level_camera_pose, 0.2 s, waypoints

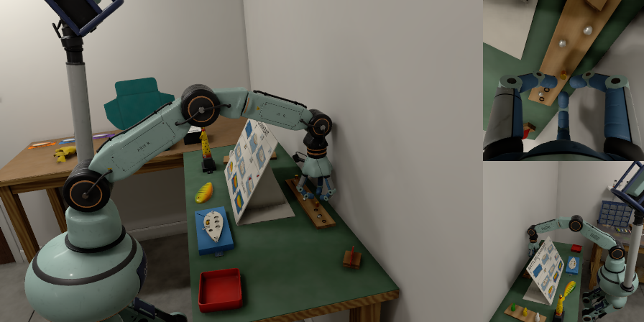R 190 579 988, 0 100 0, 99 0 14, 23, tips 0 -19 133, 17 10 132, -17 10 133. Base. Camera 625, -4 40 92, 99 10 0
R548645497500600500599500514023t500500500i500500500m500500500 B500500500

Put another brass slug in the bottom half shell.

R547647497500600500599500514022
